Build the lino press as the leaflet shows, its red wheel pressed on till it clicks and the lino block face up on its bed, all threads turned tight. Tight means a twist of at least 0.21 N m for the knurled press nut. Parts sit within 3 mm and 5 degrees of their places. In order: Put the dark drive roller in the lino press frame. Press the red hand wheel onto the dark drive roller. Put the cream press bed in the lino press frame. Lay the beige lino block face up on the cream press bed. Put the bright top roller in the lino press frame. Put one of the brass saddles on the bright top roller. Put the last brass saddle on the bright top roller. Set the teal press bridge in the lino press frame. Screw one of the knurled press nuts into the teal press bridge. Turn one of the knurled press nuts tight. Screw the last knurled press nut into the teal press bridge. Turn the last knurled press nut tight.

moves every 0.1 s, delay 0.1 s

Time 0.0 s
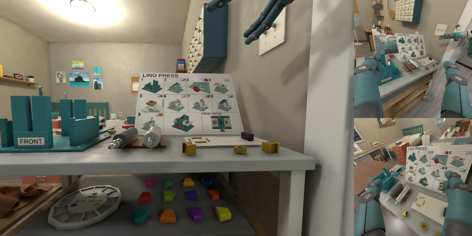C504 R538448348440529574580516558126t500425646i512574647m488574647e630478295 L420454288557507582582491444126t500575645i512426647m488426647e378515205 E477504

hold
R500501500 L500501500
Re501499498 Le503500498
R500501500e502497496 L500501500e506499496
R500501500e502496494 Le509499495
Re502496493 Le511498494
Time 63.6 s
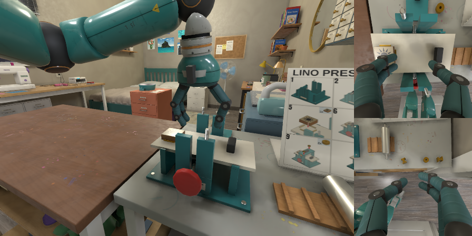C518 R595512249516591538593500462022t500480646i512519646m488519647e612477159 L519530339512598517589497454065t500542645i512459647m488459647e440491340 E546519

L548506473504499496500e548501499
L549508474504499496500e550503494
L549511474504499497500
L548514474505498498500
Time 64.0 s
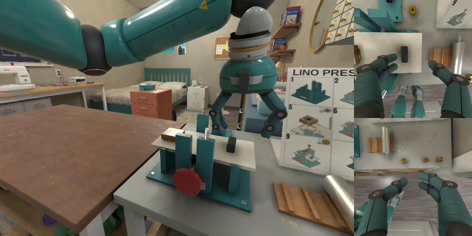C518 R595511249516591538593499462022t500480646i512519646m488519647e612477159 L544532326518595524589494455065t500542645i512459647m488459647e468494337 E546519

L547517474505498500500
L547518474505498500500
L546518475505498499500
L544517476505498499500
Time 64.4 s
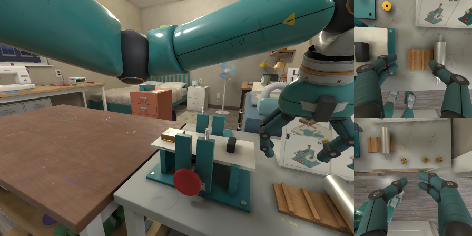C518 R595511249516591538593499462022t500480646i512519646m488519647e612477159 L562538316518594531590497457065t500542645i512459647m488459647e485496330 E546519

L539515479504498500500
L531512483503499500500
L520508489503499499500
L512505493
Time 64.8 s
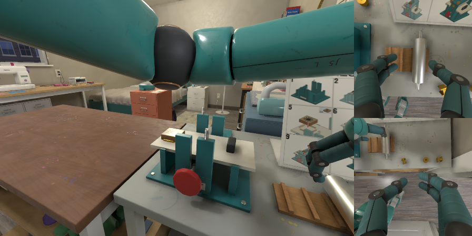C518 R595511249516591538593499462022t500480646i512519646m488519647e612477159 L578545308516591537591500459065t500542645i512459647m488459647e501497318 E546519

hold
hold
L500500500
hold
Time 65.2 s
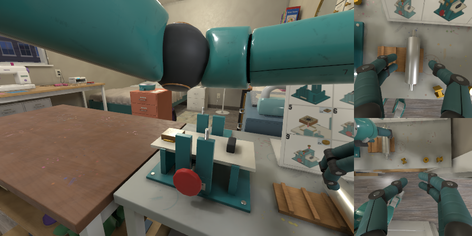C518 R595511249516591539593500462022t500480646i512519646m488519647e612477159 L582546306517591538591500460065t500542645i512459647m488459647e504497315 E546519

L500501500t500496500i500504500m500504500
L500506501t500495500i500505500m500505500
L501513502t500495500m500505500
L502517502500501501500t500495500i500505500m500505500
L501518502t500495500i500505500m500505500
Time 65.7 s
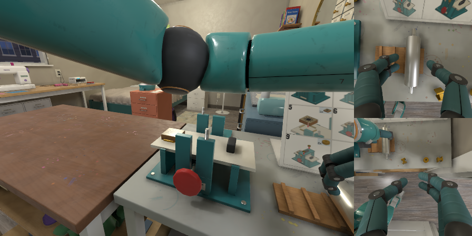C518 R595512249516591538593500462022t500480646i512519646m488519647e612477159 L582551306517591538591500459056t500537645i512464647m488464647e504499315 E546519

L501517501i500505500m500505500e498511496
L500516501t500495500i500505500m500505500
L500513500t500496500i500505500m500505500
L500508500t500496500i500505500m500505500
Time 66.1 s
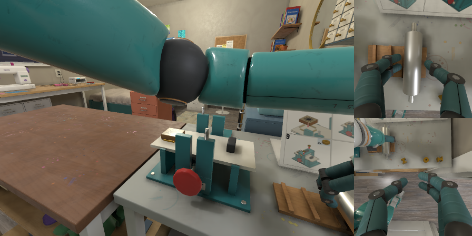C518 R595511249516591539593500462022t500480646i512519646m488519647e612477159 L582558307517591538591501459045t500531645i512469647m488469647e503502313 E546519

L500504499t500496500i500506500m500505500
Lt500496500i500506500m500505500
Lt500496500i500501500m500505500
Lt500496500m500505500
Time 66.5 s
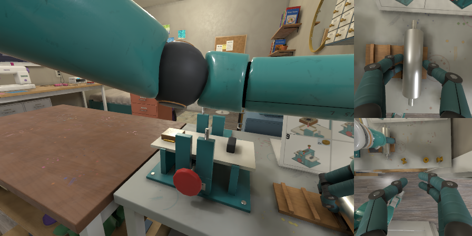C518 R595511249516591539593499462022t500480646i512519646m488519647e612477159 L582558307517591538591501459037t500528645i512473647m488473647e503503313 E546519

Lt500494498i500507498m500505498
Lt500480493i500519494m500517495
L500501500t500468485i500529490m500527490
Lt500465482i500531488m500531488
hold
Li500532487
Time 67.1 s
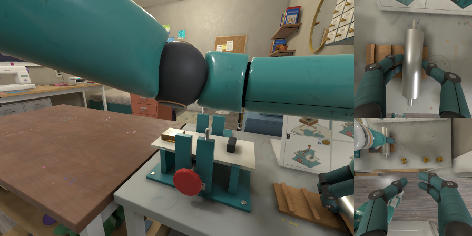C518 R595511249516591538593500462022t500480646i512519646m488519647e612477159 L582559307516591539591501459032t500524644i512474647m488474646e503503313 E546519

hold
L501497500
L499493501
L493486505
L486477510
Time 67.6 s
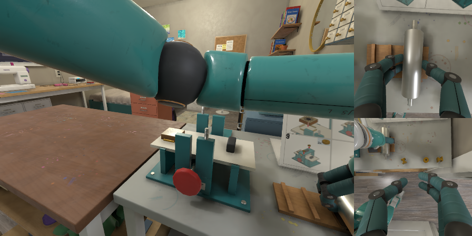C518 R595511249516591538593500462022t500480646i512519646m488519647e611477159 L581558307516591538591501459032t500524644i512474647m488475647e503503313 E546519

L477470516500500500500
L468463520499501500500
L461463526499501501500
L457466529499501501500
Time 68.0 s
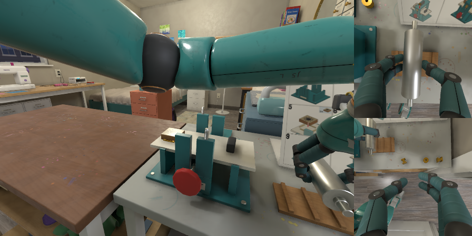C518 R595511249516591539593500462022t500480646i512519646m488519647e612477159 L570546315517591537591500458032t500524644i512474647m488475647e494499323 E546519

L454468530499501502500
L454467530e455487523
L454467530500501501500e453481521
L454469529500501501500e451469521
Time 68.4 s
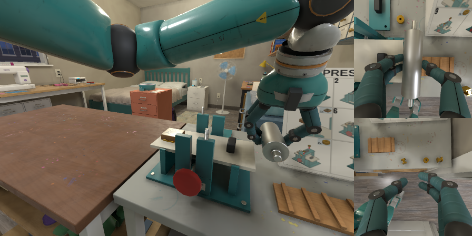C518 R595511249516591539593500462022t500480646i512519646m488519647e611477159 L551533328516592536590501457032t500524644i512474647m488475647e476493335 E546519

L455470528e451468517
L456473526501500501500e452476510
L459483519502499500500e455484505
L464494511502498499500e459490502
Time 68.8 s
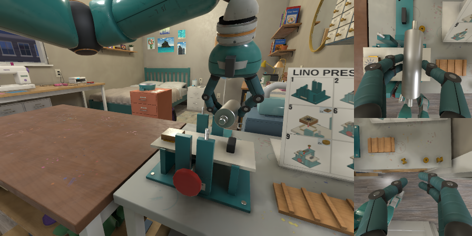C518 R595511249516591539593500462022t500480646i512519646m488519647e612477159 L531522340516592536590502456032t500524644i512474647m488475647e454482341 E546519

L472505503501498498500e468497499
L480508499501498498500e476500498
L488510496500498498500e486502498
L493508495500498499500e493503499
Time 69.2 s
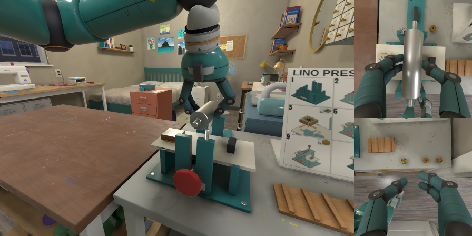C518 R595511249516591539593500462022t500480646i512519646m488519647e612477159 L520526341517591538591500458032t500524644i512474647m488475647e440480341 E546519

L497503496t500467484m500531487e498502500
Le500499500
hold
hold
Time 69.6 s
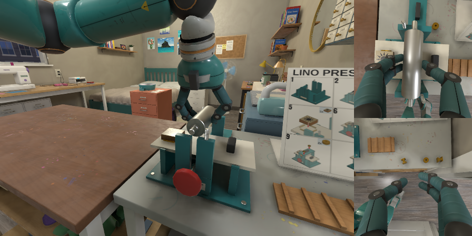C518 R595511249516591539593500462022t500480646i512519646m488519647e612477159 L519528340518591538591499460032t500524644i512475647m488475647e438481341 E546519

L501499499
L502501500501500500500
L502504500
L501507500501499499500
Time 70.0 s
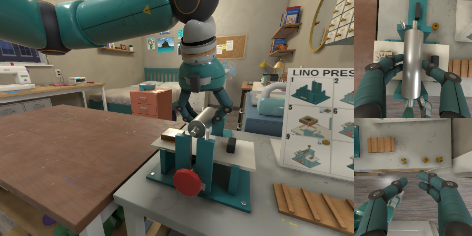C518 R595512249516591538593500462022t500480646i512519646m488519647e611477159 L520530341518590539591500460032t500524644i512475647m488475647e438482341 E546519

L500511499
L500513499
L500513499
L499512499
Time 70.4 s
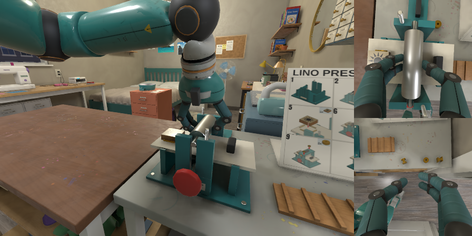C518 R595512249516591538593500462022t500480646i512519646m488519647e612477159 L520536341518590539592499460032t500524644i512475647m488475647e438485340 E546519

L500507499
L500502499
hold
hold
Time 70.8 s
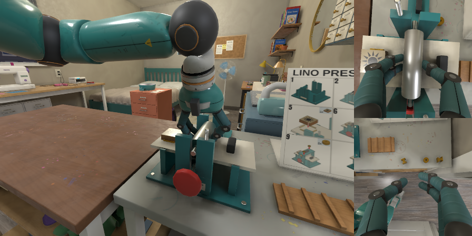C518 R595512249516591538593500462022t500480646i512519646m488519647e612477159 L520540341518590540592499460032t500524644i512475647m488475647e438488340 E546519

hold
L500499500t500482494i500516495m500516495
Lt500499500i500501500m500501500
L500498500t500502500i500499500m500499500
L500497500t500502500i500497500m500497500
L500496500t500503500i500497500m500497500
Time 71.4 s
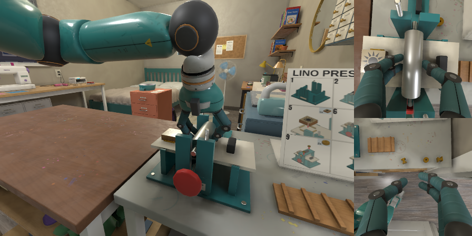C518 R595512249516591538593500462022t500480646i512519646m488519647e612477159 L520540341518590540592499460037t500527645i512473647m488473647e438488340 E546519

L499495498500501501500t500507500i500493500m500493500
L500488497500503501500
L502479496500505502500m500496500
L508475491500508504500t500503501
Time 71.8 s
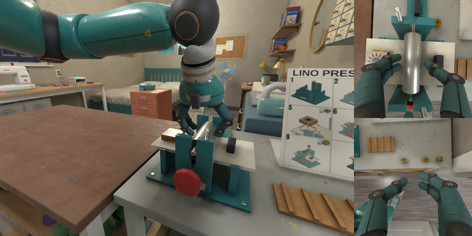C518 R595512249516591538593500462022t500480646i512519646m488519647e612477159 L520535340519590539591500458049t500533645i512467647m488467647e438486340 E546519

L515475485499512506500
L523482478497515507500
L530490473496516507500
L537501469496516506500
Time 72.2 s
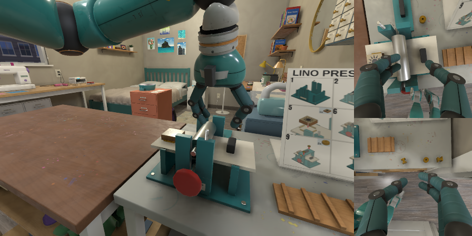C518 R595512249516591538593500462022t500480646i512519646m488519647e612477159 L528527333517593533581506441052t500535646i512466647m488466647e447482342 E546519

L542508466495516506500
L544511464494516506500
L545511463494516505500
L544512463494515505500
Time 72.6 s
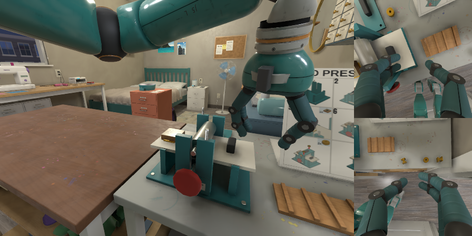C518 R595512249516591538593499462022t500480646i512519646m488519647e612477159 L546530318515596522564507423052t500535646i512466647m488466647e468485339 E546519

L544513464495515505500
L544513464495516504500
L543514464495517504500
L542516463495519504500
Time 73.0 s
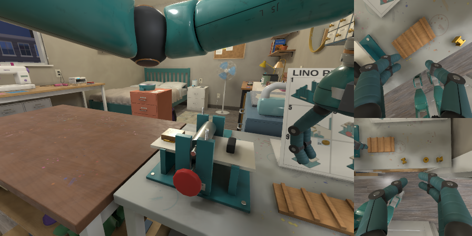C518 R595512249516591538593499462022t500480646i512519646m488519647e612477159 L565536302511599511543505410052t500535646i512466647m488466647e490487330 E546519

L540518463496520505500
L538520463497521505500
L536520465498522504500
L531518469498519504500
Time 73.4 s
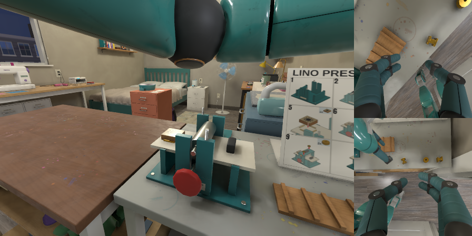C518 R595512249516591538593499462022t500480646i512519646m488519647e612477159 L584545284504600502509502400052t500535646i512466647m488466647e512488310 E546519

L524515476499515503500
L516510484500511502500
L510506491500507501500
L505503496
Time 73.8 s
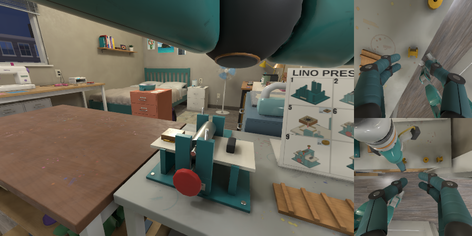C518 R595512249516591538593500462022t500480646i512519646m488519647e612477159 L591550276499600501492501400052t500535646i512466647m488466647e520488298 E546519

hold
hold
hold
L500505502t500495500i500505500m500506500
L501510503
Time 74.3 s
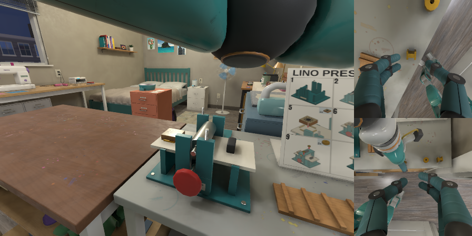C518 R595512249516591539593500462022t500480646i512519646m488519647e612477159 L592551275500600501491501400052t500535646i512466647m488466647e521488296 E546519

L502513503499499499500t500494500i500505500
L502513502t500494500i500506500m500506500
L500513502t500494500i500506500m500506500
L500512500t500494500i500506500m500506500
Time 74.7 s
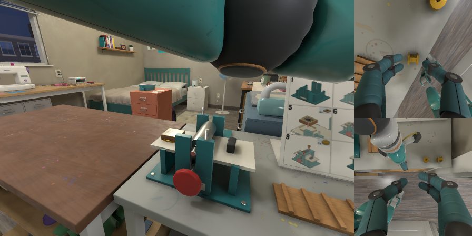C518 R595512249516591538593500462022t500480646i512519646m488519647e612477159 L593556277501600500492500400038t500528646i512472647m488473647e520490295 E546519

L500509500t500494500i500506500m500506500
L500506500t500494500i500506500m500506500
Lt500494500i500506500m500506500
L500501500t500494500i500506500m500506500
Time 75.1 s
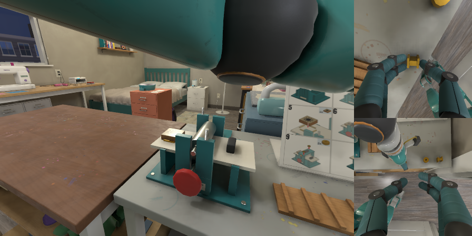C518 R595512249516591539593500462022t500480646i512519646m488519647e612477159 L593560277501600500492500400024t500521646i512479647m488480647e520492295 E546519

Lt500499499i500503499m500501499
Lt500485494i500511496m500512496
L500501500t500472486i500521491m500522490
Lt500463478i500528487m500530486
Li500528487
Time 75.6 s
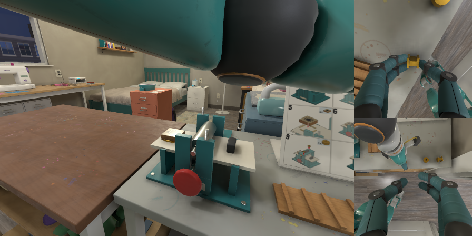C518 R595512249516591538593500462022t500480646i512519646m488519647e612477159 L593560277501600500492500400020t500519645i512482647m488482647e520492294 E546519

hold
Lt500466480m500530486
Li500529486
hold
L499497501
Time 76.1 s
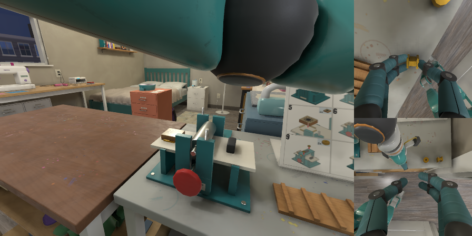C518 R595512249516591539593500462022t500480646i512519646m488519647e612477159 L593560277501600500492500400019t500517645i512482646m488482647e520492294 E546519

L497494504
L493490510499501501500
L487486517498502502500
L480482525497503502500e483498531
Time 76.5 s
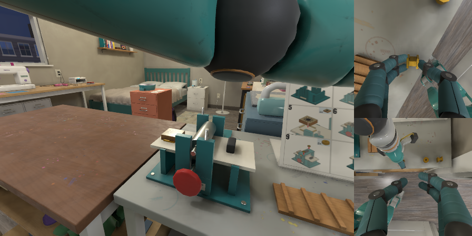C518 R595512249516591539593500462022t500480646i512519646m488519647e611477159 L590556281499600498491498400019t500517645i512482646m488482647e518491300 E546519

L475479532496504502500e478498536
L471478538495505503500
L468478541495505503500
L467480541495505503500
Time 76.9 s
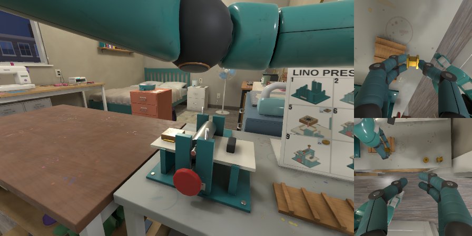C518 R595511249516591539593500462022t500480646i512519646m488519647e612477159 L577547296496600492484491402019t500517645i512482646m488482647e506489316 E546519

L468480541496505502500
L468480542496505501500
L467480542497505501500
L467480542498505500500
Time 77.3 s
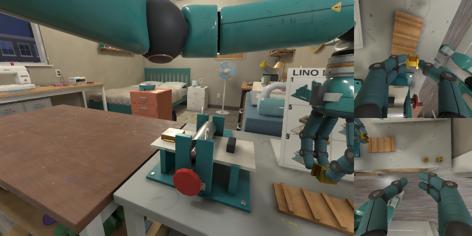C518 R595511249516591539593500462022t500480646i512519646m488519647e612477159 L565539312493599487478486403019t500517645i512482646m488482647e496486326 E546519

L468480542499505499500
L468481542499505499500
L467481542500505499500
L467481542503505498500
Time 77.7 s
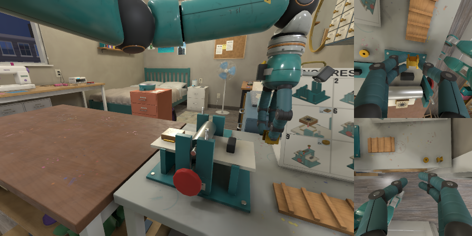C518 R595511249516591539593500462022t500480646i512519646m488519647e612477159 L550531330494599486471484406019t500517645i512482646m488482647e481481335 E546519

L468482542505505497500
L468483541506505497500
L469485539506504498500
L474487534506503498500
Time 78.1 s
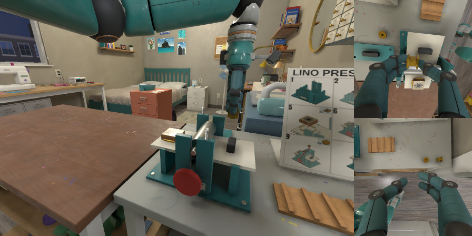C518 R595511249516591539593500462022t500480646i512519646m488519647e612477159 L536523348497600493463493407019t500517645i512482646m488482647e466476341 E546519

L479489527505503498500
L486492518504502499500
L492496511502501500500
L497498505501501500500
